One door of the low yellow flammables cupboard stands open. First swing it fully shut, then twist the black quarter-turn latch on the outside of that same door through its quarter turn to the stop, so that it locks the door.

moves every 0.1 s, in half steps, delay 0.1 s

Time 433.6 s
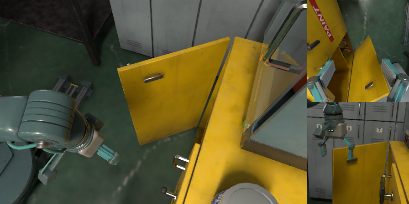C563 R461637288510599508418503556096e431585286

hold
R501500508496496498500
R504498519491490495500
R506496537479480492500
R510494553469472488500
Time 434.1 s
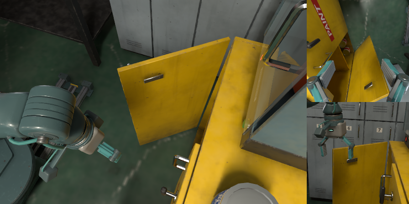C563 R462637290511599506416506554096e431585287

R512492570461464486500
R515490582456456483500
R516490592451450485500
R515490598451448485500
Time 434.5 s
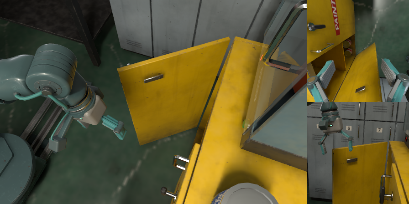C563 R464635301520597487408523532096e429585304

R516490604453446489500
R518488609453444491500
R517488615454444497500
R518486623455442503495
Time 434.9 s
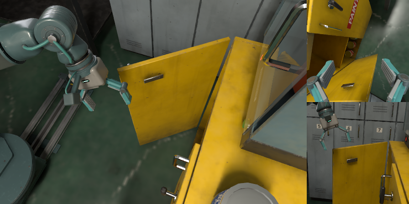C563 R467633318533589469406533494096e424587328

R518488627455444509500
R520490631456444515490
R520496629455448521500
R520502627455450527496
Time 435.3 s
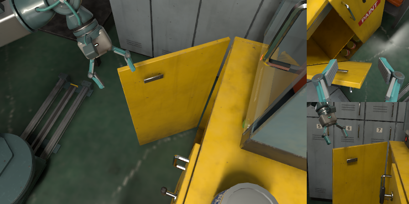C563 R470632339540582459412521457086e424589351

R518512623454454533500
R519522617452460537495
R520530609449464539500
R523538603447468538494
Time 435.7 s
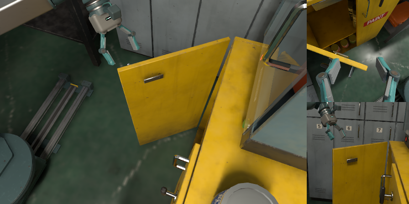C563 R473634359537577447425491434077e429592375

R522548595445472538500
R522554589443474538495
R523560581441478540500
R526564575441480540495
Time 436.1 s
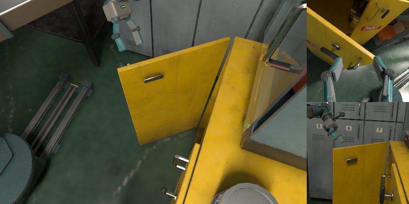C563 R476641375531565430443454432068e437604398

R529568566441482538500
R532572558439482538497
R531568544444484534500
R528562533450486531500
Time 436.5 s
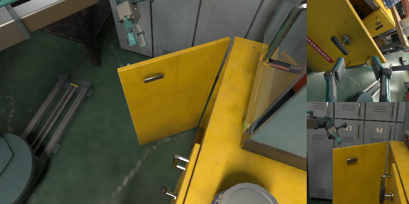C563 R481653386528544415463423448060e444623418

R522548521461490524500
R519536512470494519500
R511522505481496512500
hold
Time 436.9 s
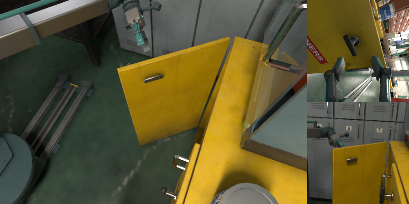C563 R485660389528528408478409466060e449640426

R502504500
hold
hold
R506508499493498505500
R510518499485496510500
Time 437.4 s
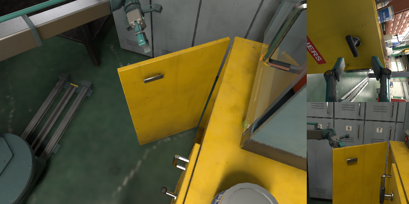C563 R485661390528526407480407468060e450643427

R517528496474494515500
R521532492470494519500
R522530484466494520500
R523526476466494520500
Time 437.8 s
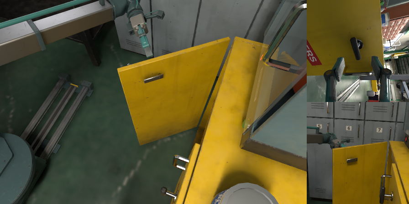C563 R488666389529515406489403481060e452651428

R522518464468494519500
R521510452474494515500
R520504446483496508500
R518502446
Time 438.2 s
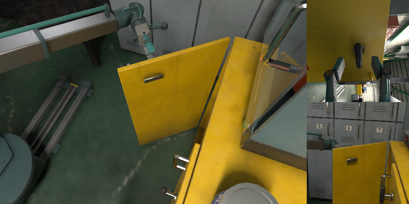C563 R492668383531502405499400498060e454661424

R515500455
R512500467500500500460
R506500479500500500460
R504500486500500500460
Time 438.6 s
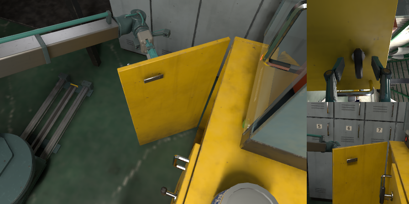C563 R494668376532500405500400500060e456663416

hold
R500498496500500500460
R500500498500500500460
hold
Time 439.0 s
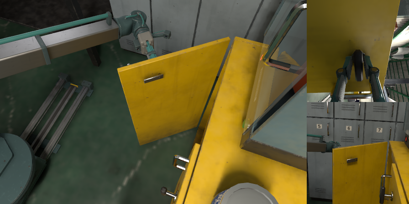C563 R495668374532500405500400500019e456663415

hold
hold
hold
R504502486500494500500
R510502469500486500500
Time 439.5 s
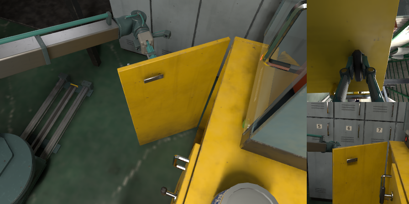C563 R495668374532500405500400500015e456663415

R516502445500474500500
R524502428500466500500
R534502415500460500500
R542502410502458500500
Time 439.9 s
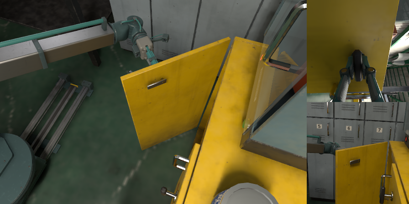C563 R497668367543499410500400501015e452662405

R550502409502456500500
R556502412500456500500
R562502416500456500500
R567502419500456500500
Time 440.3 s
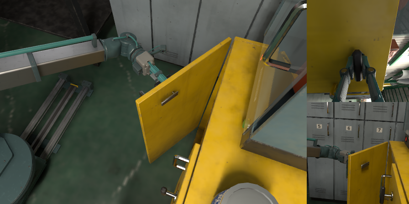C563 R504668352564500423500400500015e446662384

R573502426500456500500
R576502430500456500500
R573502440500460500500
R568502451500466500500
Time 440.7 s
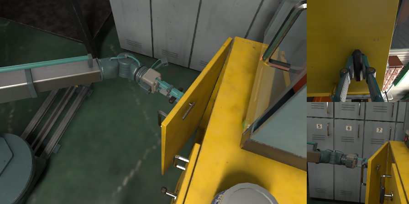C563 R515668339582499443500400500015e446662362

R554502464500474502500
R543502475500480502500
R532502483500486502500
R523502489500490500500
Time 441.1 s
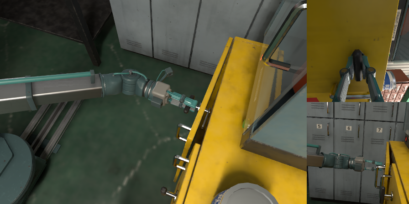C563 R525668331591500460500400500015e450662348

R515502494500494500500
hold
R506502499
hold
hold
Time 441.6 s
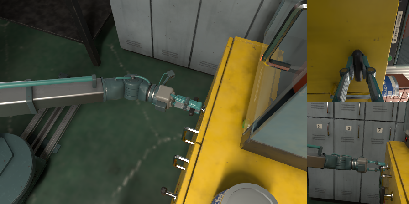C563 R528668330593500464500400500015e452662344

R506502499485498506500
R504500498466498512500
R504500498433500527500
R504500498403500537500
R504500498380500545500
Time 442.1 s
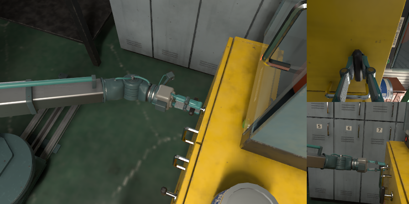C563 R528668330594500465506401515015e451661344

R504500498370500548500
R504502498368500550500
R504502498372500548500
R504502498391502540500
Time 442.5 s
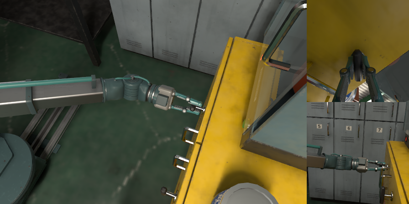C563 R528668330594500465528438573015e451661344

R504502498414500531500
R504502498437502521500
R504502498454500515500
R504502498467502510500
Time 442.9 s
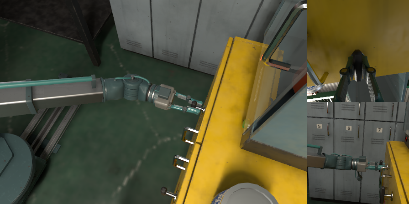C563 R528668330594500465535490593015e451661344

R504502496475500507500
hold
R500502500502500500500
hold
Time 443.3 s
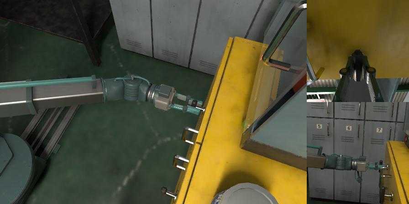C563 R528668330594500465535504594016e451662344

hold
hold
hold
R500500500496500502517
hold
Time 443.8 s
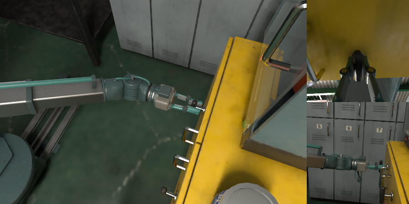C563 R528668330594500465535500594015e451661344

hold
hold
hold
hold
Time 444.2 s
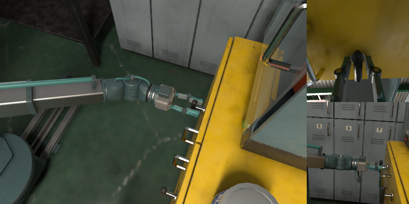C563 R528668330594500465535502594032e451661344

R500500500500500500522
R489500505
R475500509500500500539
R447500520
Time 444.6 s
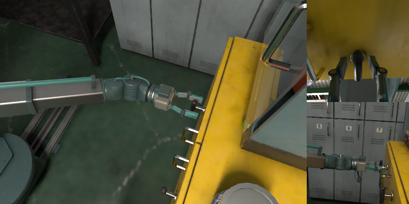C563 R527668330594500465535502594055e451661344

R422500530500502500534
R399500537
R387500540
R393500538500500500500
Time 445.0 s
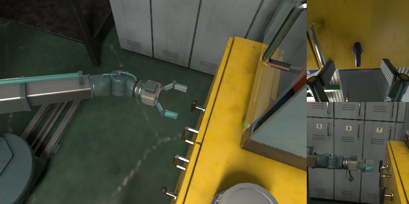C563 R515668335594500465535502594096e441661347

R410500534
R435500527
R456500517
R475500509
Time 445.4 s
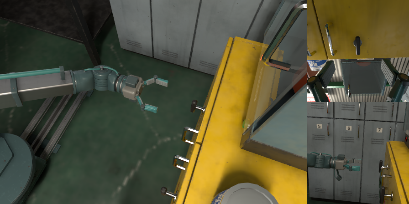C563 R500668341594500465535502594096e425660352

hold
R496500502
hold
hold
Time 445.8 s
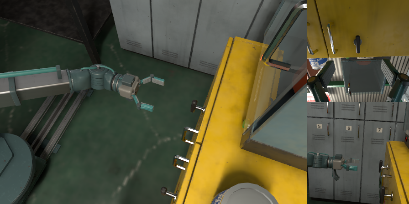C563 R498668341594500465535502594096e422660353

hold
hold
hold
hold
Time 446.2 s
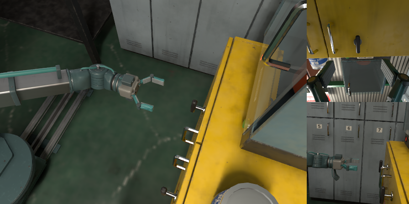C563 R498668342594500465535502594096e422660353

hold
hold
hold
hold
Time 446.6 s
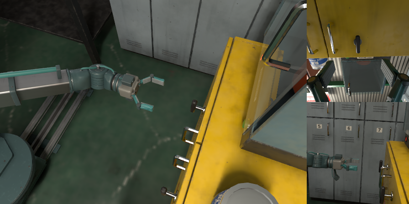C563 R498668342594500465535502594096e422660353

done
